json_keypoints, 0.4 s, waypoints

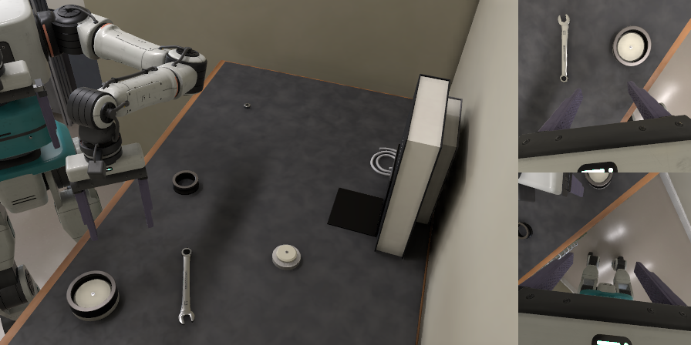R 368 62 220, 0 0 -100, 0 -100 0, 128. L 520 200 97, 12 -1 -99, -12 -99 0, 94. Camera 1204 148 842, -65 33 -68, 44 90 2
{"right": {"points": [367.7, 62.0, 339.8, 367.7, 136.1, 219.9, 367.7, -11.9, 219.7]}, "left": {"points": [505.6, 202.0, 215.8, 513.0, 143.7, 96.5, 526.9, 257.2, 96.8]}}

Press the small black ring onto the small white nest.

{"right": {"points": [367.7, 62.1, 339.4, 367.7, 136.2, 219.5, 367.6, -11.8, 219.4]}, "left": {"points": [393.4, 316.1, 207.6, 419.9, 257.6, 91.1, 424.7, 371.8, 91.0]}}
